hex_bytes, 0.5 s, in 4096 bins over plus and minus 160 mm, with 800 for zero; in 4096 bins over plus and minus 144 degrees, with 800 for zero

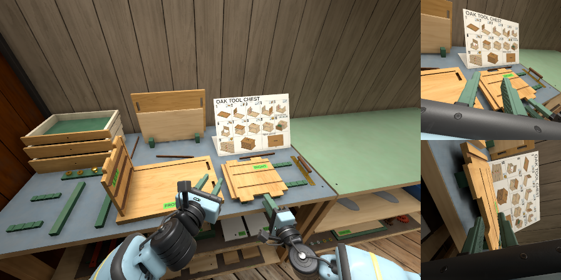R 209 544 365, -18 13 98, -2 -99 12, 24. L 7 398 337, 39 15 91, 92 -2 -39, 36. Base. Head 2 36. Camera 589, 0 59 81, 100 0 0

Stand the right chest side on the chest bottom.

81175D93580C7F6804C81800800800800800800AC8800800800800800
